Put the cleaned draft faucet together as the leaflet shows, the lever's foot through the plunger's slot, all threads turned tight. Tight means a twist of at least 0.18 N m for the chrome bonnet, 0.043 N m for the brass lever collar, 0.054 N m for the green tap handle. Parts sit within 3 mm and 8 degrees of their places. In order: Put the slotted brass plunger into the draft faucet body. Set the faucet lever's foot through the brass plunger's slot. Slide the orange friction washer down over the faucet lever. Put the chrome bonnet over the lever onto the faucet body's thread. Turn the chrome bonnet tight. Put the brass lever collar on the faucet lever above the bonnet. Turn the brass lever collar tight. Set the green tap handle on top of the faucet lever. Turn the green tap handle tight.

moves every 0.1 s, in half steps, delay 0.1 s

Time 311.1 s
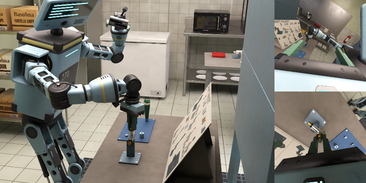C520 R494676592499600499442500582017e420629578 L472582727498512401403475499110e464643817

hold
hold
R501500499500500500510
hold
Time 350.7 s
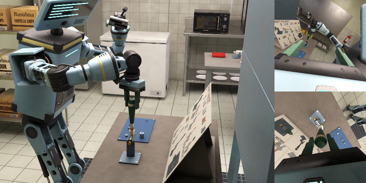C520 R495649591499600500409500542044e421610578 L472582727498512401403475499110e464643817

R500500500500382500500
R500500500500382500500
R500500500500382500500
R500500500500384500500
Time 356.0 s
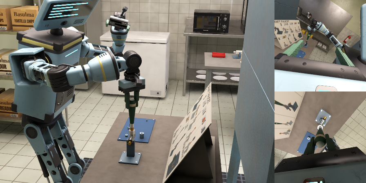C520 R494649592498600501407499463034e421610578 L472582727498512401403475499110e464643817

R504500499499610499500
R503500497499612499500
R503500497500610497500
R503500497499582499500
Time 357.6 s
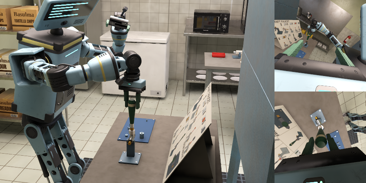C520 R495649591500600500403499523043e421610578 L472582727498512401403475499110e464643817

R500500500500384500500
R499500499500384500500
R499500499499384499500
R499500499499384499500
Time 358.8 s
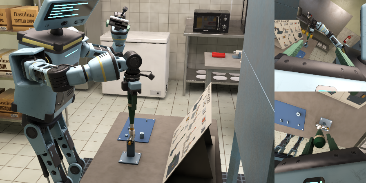C520 R495649591498600500533501406043e421610578 L472582727498512401403475499110e464643817

R500500500500500500460
R500500500500500500460
R500500500500500500461
hold
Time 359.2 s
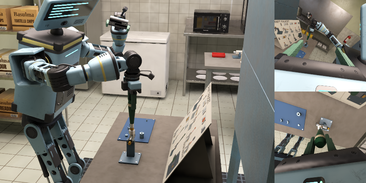C520 R494649592498600500533501406034e421610578 L472582727498512401403475499110e464643817

R500500497500512500500
R500500497500550500500
R500500497500586500500
R500500497500604500500
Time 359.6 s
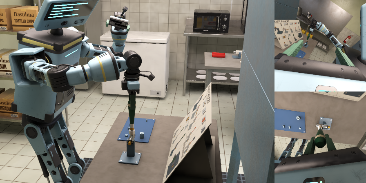C520 R494649592498600500499500400034e421610578 L472582727498512401403475499110e464643817

R500500497500606500500
R500500497500606500500
R500500497500608500500
R499500499500608500500
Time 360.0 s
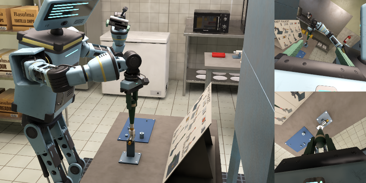C520 R494649592499600500421499438034e421610578 L472582727498512401403475499110e464643817

R499500499500606500500
R499500499500598500500
R499500499500590500500
R499500499500578500500e496494498
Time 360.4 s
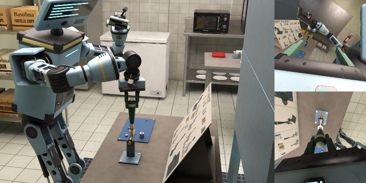C520 R494649592499600500400499498034e421611578 L472582727498512401403475499110e464643817

R499500499500566500500
R499500499500556500500
R500500500499546499500
R500500500499538499500
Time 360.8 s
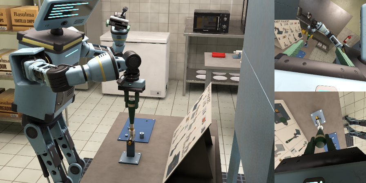C520 R494649592499600500408499540034e420610578 L472582727498512401403475499110e464643817

R499500499500532500500
R499500499500528500500
R500500500499524499500
R500500500499520499500
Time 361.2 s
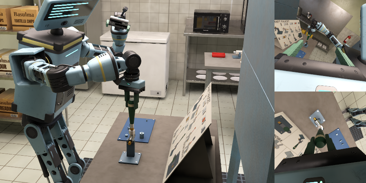C520 R494649592499600500419499559034e420610578 L472582727498512401403475499110e464643817

R500500500500518500500
hold
hold
R499500499499502499511
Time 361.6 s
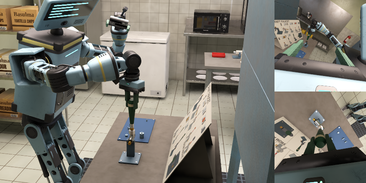C520 R494649592499600500424500565035e420610578 L472582727498512401403475499110e464643817

hold
R500500500
hold
hold
R500496500500500500515
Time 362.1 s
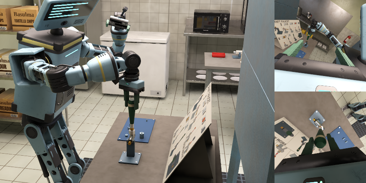C520 R494649591500600499424500565045e420610578 L472582727498512401403475499110e464643817

R500478500
R497456503501496499500
R483440508496478490500
R466436513487456480500
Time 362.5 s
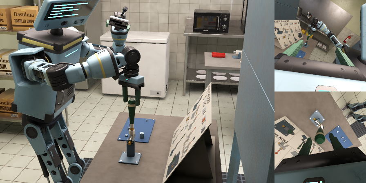C520 R493641592503600498420503560060e419607577 L472582727498512401403475499110e464643817

R451450518480436472500
R444472522474426469500
R447484522470428471500
R450486522468436475500e432502471
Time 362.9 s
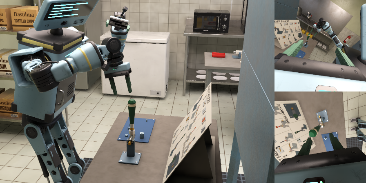C520 R481633597531594486405532503060e403607569 L472582727498512401403475499110e464643817

R457488521478460485500e450496481
R464492517489482494500
R478498509
hold
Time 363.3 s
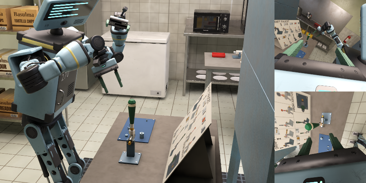C520 R474631600538591483408536488060e395607566 L472582727498512401403475499110e464643817

R500500500
hold
hold
hold
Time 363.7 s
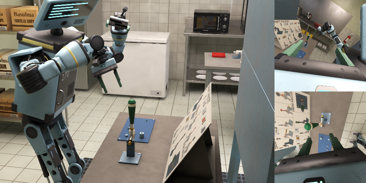C520 R474631600538591483407536488060e395607566 L472582727498512401403475499110e464643817

hold
hold
hold
hold
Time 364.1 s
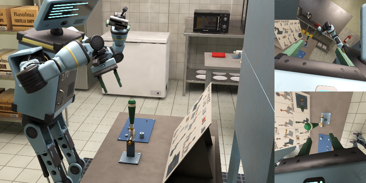C520 R474631600537591483407536488060e395607566 L472582727498512401403475499110e464643817

hold
hold
hold
hold
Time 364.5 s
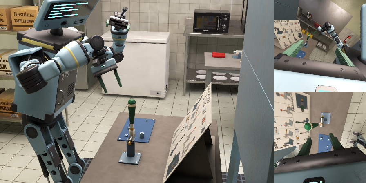C520 R474631600537591483407536488060e395607566 L472582727498512401403475499110e464643817

done
